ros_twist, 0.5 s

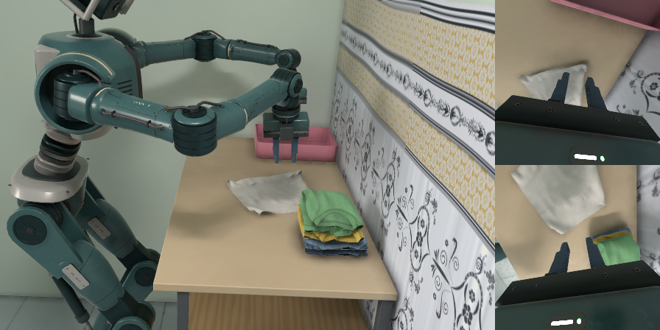R 541 -130 175, 10 21 -97, 99 -5 9, 32. L 595 205 156, 7 -11 -99, 100 -5 7, 32. Base. Camera 340 -1385 646, 8 93 -37, 100 -6 6

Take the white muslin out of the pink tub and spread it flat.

right_twist: {linear: {x: -0.032, y: 0.015, z: -0.031}, angular: {x: -0.07, y: 0.00, z: 0.29}}
right_gripper: {position: 0.032}
left_twist: {linear: {x: -0.081, y: -0.041, z: -0.015}, angular: {x: 0.03, y: 0.01, z: 0.15}}
left_gripper: {position: 0.032}
cmd_vel: {linear: {x: 0.000, y: 0.000}, angular: {z: 0.000}}
